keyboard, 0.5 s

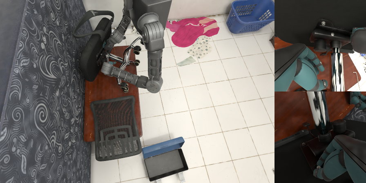R -262 1151 862, -53 45 72, -30 69 -66, 2, tips 16 34 125, 16 59 126, 7 44 74, -10 40 66. L -190 1173 676, 53 62 58, 82 -55 -17, 22, tips 15 -29 124, 21 -66 126, 4 -66 125, -12 -66 122. Base. Camera 1839, 1 94 34, 100 -1 0

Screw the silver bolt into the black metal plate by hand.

R> r1 w1 k19 q2 j7 x2 thumb 0 9 -3 index 1 -10 -3 middle 0 0 -2 ring 0 1 -2
